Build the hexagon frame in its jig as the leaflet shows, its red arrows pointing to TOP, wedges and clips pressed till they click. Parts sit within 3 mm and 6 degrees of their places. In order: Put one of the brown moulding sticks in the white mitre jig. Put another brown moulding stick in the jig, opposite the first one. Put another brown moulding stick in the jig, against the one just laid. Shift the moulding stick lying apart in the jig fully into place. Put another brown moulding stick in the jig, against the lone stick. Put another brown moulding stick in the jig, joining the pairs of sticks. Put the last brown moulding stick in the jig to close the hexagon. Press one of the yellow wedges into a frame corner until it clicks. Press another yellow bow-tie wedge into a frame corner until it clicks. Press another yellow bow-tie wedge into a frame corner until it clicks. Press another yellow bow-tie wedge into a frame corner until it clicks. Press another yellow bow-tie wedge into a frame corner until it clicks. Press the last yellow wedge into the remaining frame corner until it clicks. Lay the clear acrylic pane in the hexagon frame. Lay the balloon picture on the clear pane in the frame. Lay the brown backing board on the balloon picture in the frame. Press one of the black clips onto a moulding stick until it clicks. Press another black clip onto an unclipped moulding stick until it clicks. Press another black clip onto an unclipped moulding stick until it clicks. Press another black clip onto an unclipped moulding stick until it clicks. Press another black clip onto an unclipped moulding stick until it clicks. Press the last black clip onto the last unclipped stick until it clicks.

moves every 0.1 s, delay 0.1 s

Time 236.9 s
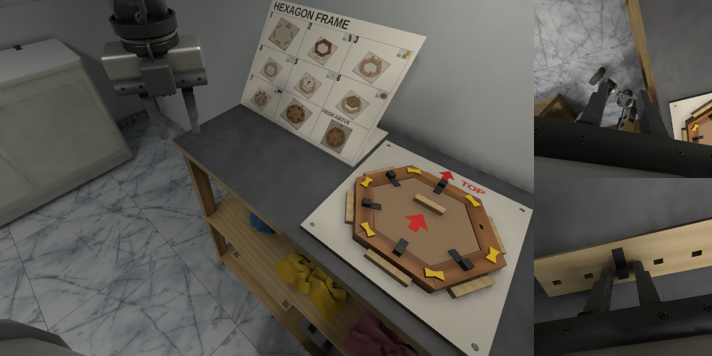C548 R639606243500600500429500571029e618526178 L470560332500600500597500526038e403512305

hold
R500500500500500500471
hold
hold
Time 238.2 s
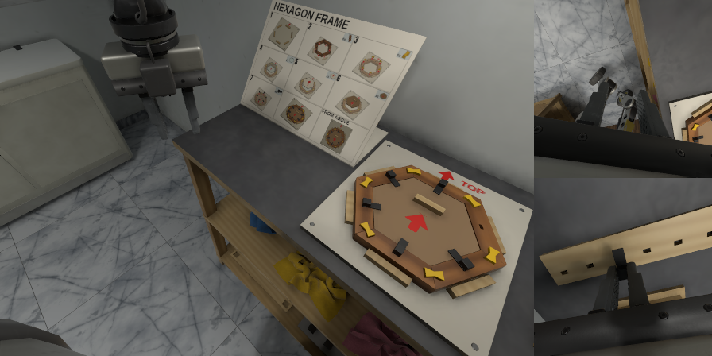C548 R638597244500600500433500574013e617527177 L470560332500600500597500526038e403512305

R479496541499517500500
R476500545500517500500
R475500546501518500500
R476500546501519500500
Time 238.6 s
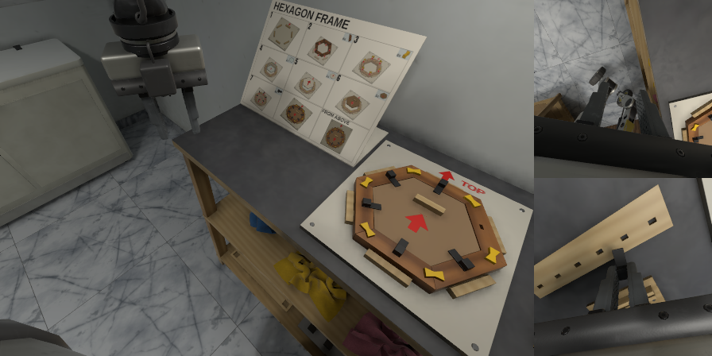C548 R628594264501600499456501590013e625527190 L470560332500600500597500526038e403512305

R476500547500519500500
R475500547500518500500
R475500546501518500500
R476500546501519500500
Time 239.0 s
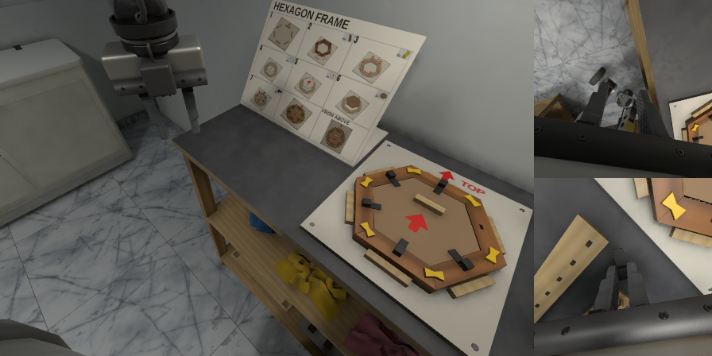C548 R617594284500600499483501598013e631529212 L470560332500600500597500526038e403512305

R476500546500519500500e497500551 Le500501500
R477501544500518500500
R478502541501518500500
R483506531501515500500
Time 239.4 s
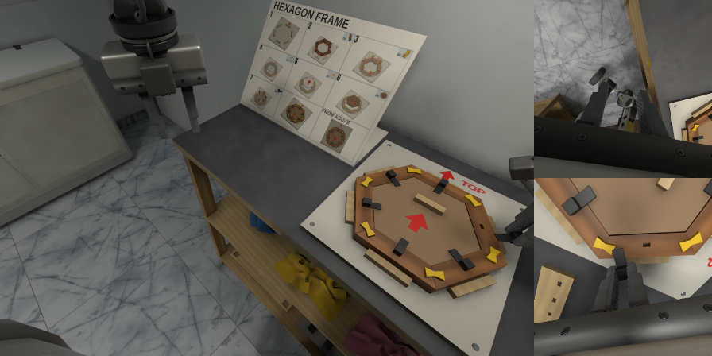C548 R607594304500600499511501599013e630530234 L470560332500600500597500526038e403512305

R490509520501511500500
R495507510501507500500
hold
hold
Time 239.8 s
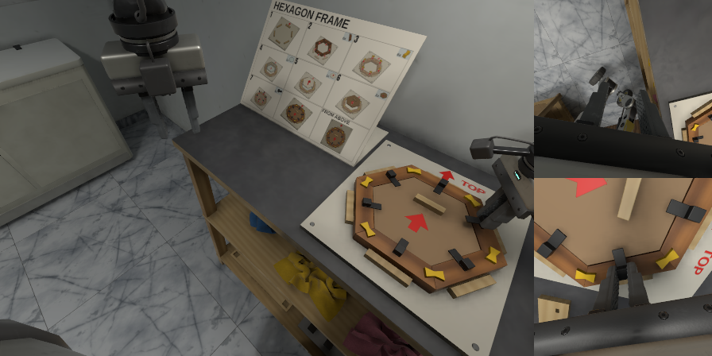C548 R603597312500600500526500597013e627531245 L470560332500600500597500526038e403512305

R500500500
R502500500
R504500500
R505501500
R503503500
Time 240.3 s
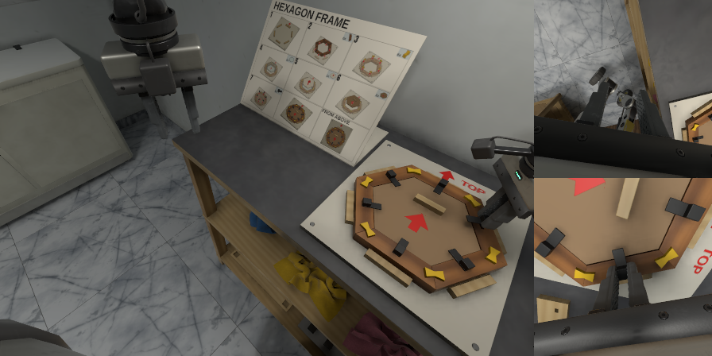C548 R604597312500600500526500597013e627532245 L470560332500600500597500526038e403512305

R501505500
R501506500
R500506500
R500506500
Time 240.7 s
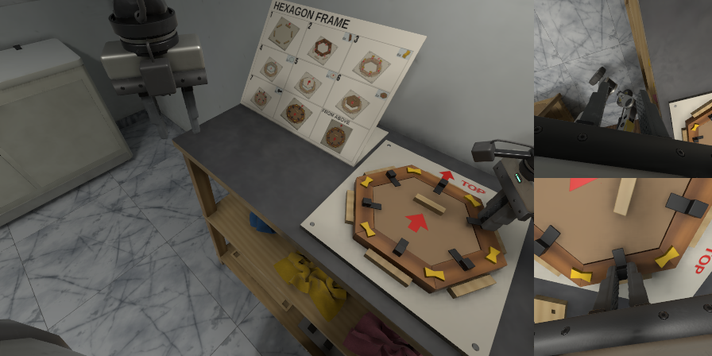C548 R605599312500600500525500597013e627532245 L470560332500600500597500526038e403512305

R500508500
R500511499
R500513499
R500516499
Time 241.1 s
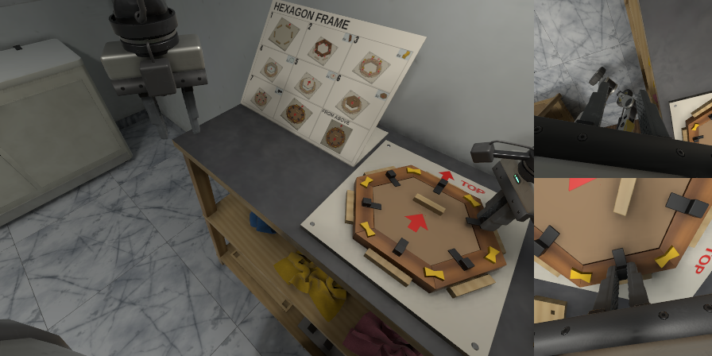C548 R605599313501600501526499597013e628532245 L470560332500600500597500526038e403513306

R500501500
hold
hold
R500500501501500500500
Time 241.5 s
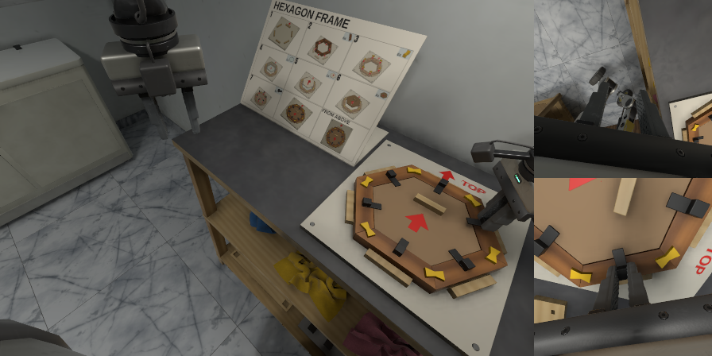C548 R605599312500600500525500597013e627532244 L470560332500600500597500526038e403512305

hold
hold
R500498500
R500496500
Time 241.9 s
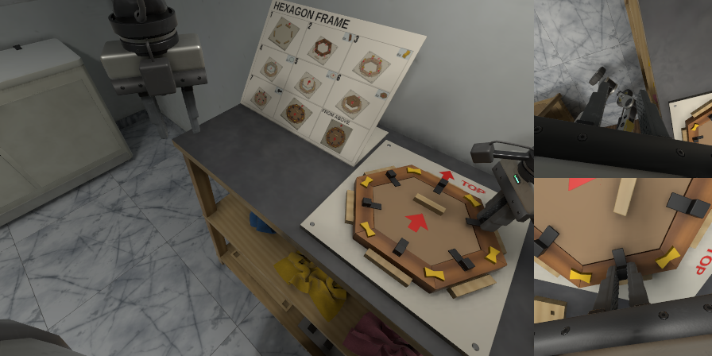C548 R605599312500600500525500597013e627533245 L470560332500600500597500526038e403512305

R500496500501499501500
R500498499501499502500
R500501499
R500504500
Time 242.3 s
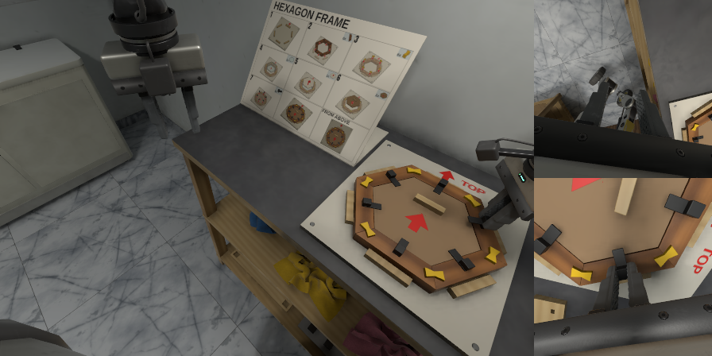C548 R605598312499600501525499597013e628532243 L470560332500600500597500526038e403512305

R500506500
R500506500
R500508500
R500507500
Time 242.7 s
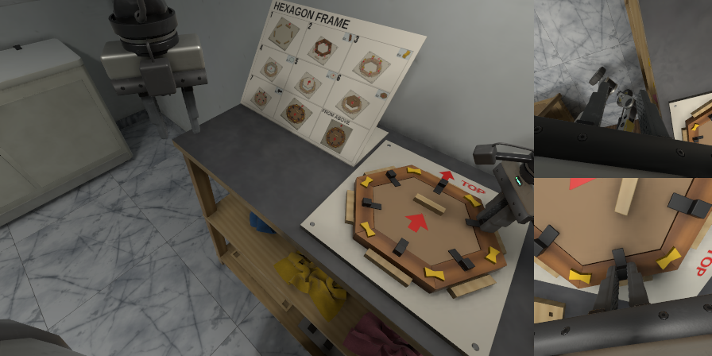C548 R605600312498600501525499597013e628533244 L470560332500600500597500526038e403512305

R500506500
R500508500
R500511500
R500512500
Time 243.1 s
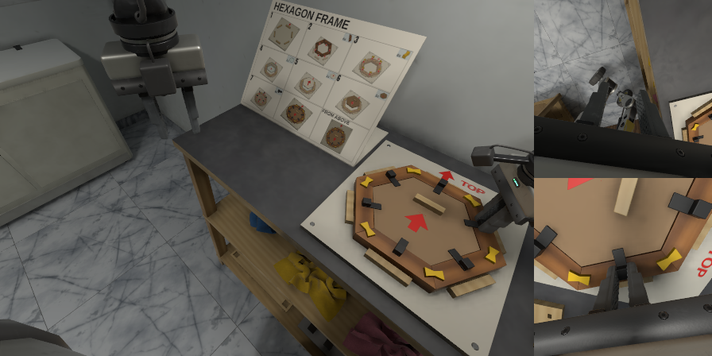C548 R605601312499600502525499597013e628533244 L470560332500600500597500526038e403513306

R501501501
R501501500
hold
hold
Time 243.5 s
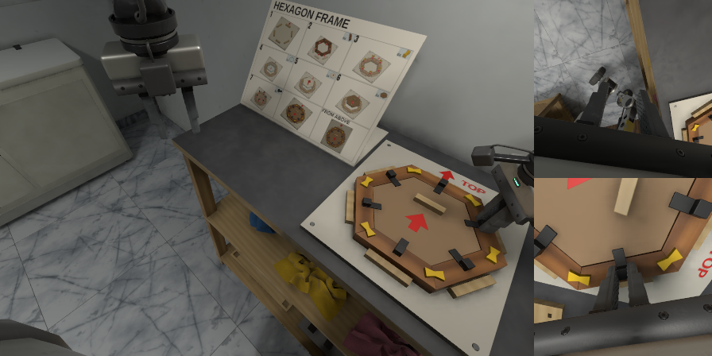C548 R605601312499600501525499597013e628533244 L470560332500600500597500526038e403513305

hold
hold
R500501500501500500511
hold
R500501500500500501500
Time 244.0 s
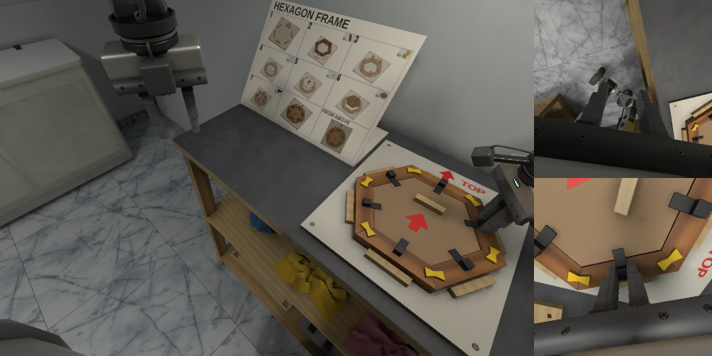C548 R605601312499600502525499597024e628533244 L470560332500600500597500526038e403512305

hold
hold
R500496500
R500490500
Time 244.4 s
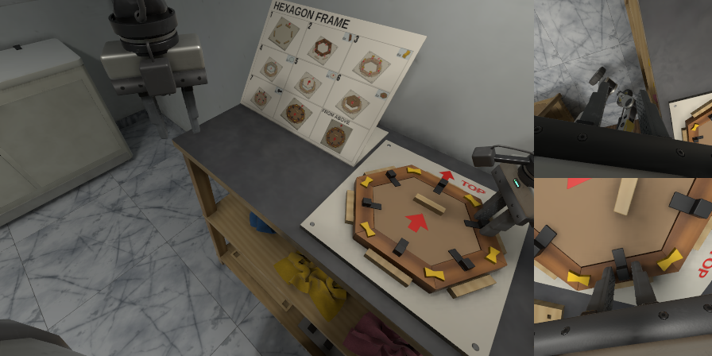C548 R605601312498600501525499597024e628533243 L470560332500600500597500526038e403512305

R500479500
R500468500500500500526
R499460500
R499458500
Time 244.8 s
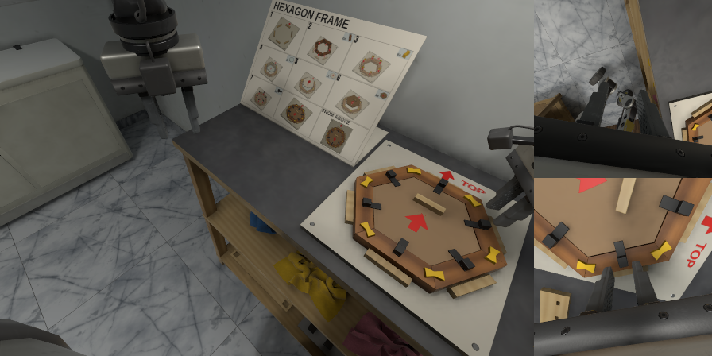C548 R605592312498600502525499597025e628531243 L470560332500600500597500526038e403512305

R494458500
R485458501499500499500
R483460501
R489463500499500499500e496484508
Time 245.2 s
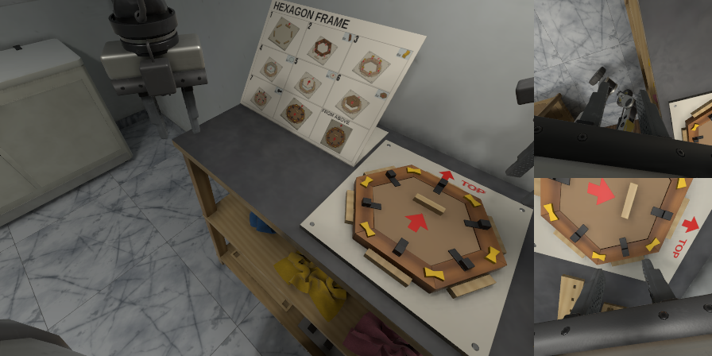C548 R601571312499600501525499597050e628525244 L470560332500600500597500526038e403512305

R495473500
R498484500
R500493500
hold
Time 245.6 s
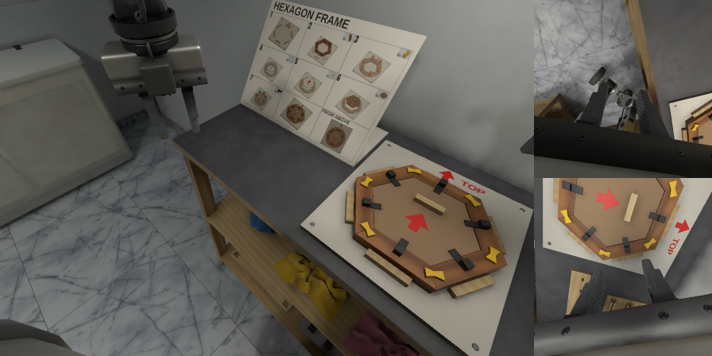C548 R599561312500600500525500597050e626520247 L470560332500600500597500526038e403512305

hold
hold
hold
hold
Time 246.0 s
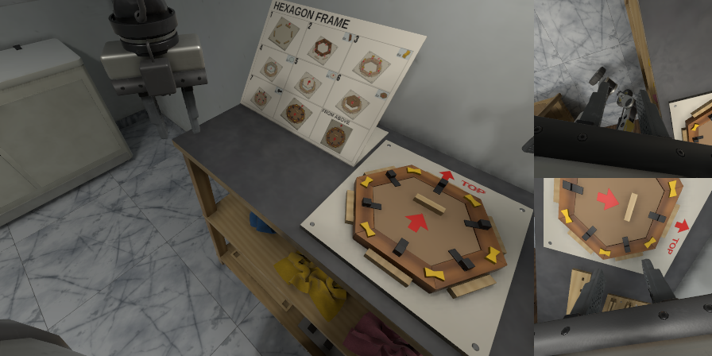C548 R599561312499600500525500597050e626520247 L470560332500600500597500526038e403512305

hold
hold
hold
hold
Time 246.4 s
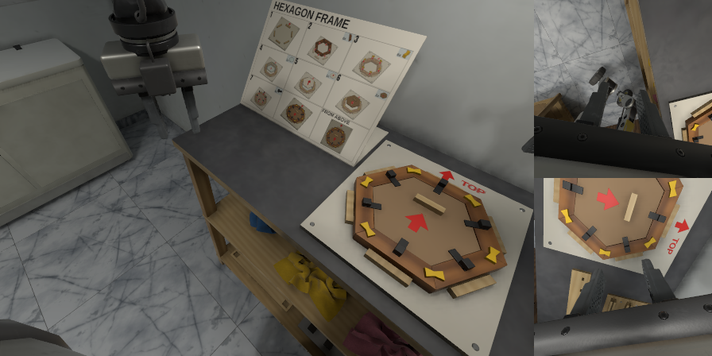C548 R599561312499600500525500597050e626520247 L470560332500600500597500526038e403512305

done
